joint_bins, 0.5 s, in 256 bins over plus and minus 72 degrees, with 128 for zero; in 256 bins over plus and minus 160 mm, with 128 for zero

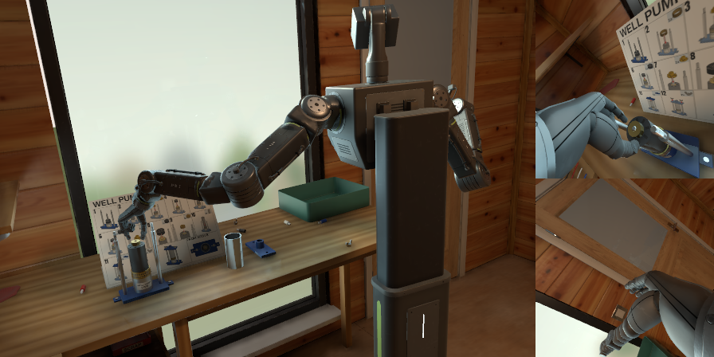R joints -12 25 58 131 77 -56 77, 399 -432 472, 75 65 12, 66 -74 -16, 81, tips 13 -10 103, 18 89 104, 3 90 105, -11 90 102, -24 88 86. L joints -43 51 56 81 49 -57 23, 236 744 193, 0 0 -100, -53 -85 0, 20, tips 12 -17 104, 12 -63 106, 5 -36 62, -8 -34 55, -17 -33 50. Torso joints 904. Base. Camera -1014 731 656, 91 -31 -26, -34 -94 -8

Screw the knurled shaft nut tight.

128 128 128 128 128 128 128 255 128 128 128 128 128 128 128 128 128 128 128 128 128 128 128 128 128 128 128 128 128 128 62 128 128 128 128 128 128 128 128 128 128 128 128 128 128 128 128 128 128 128
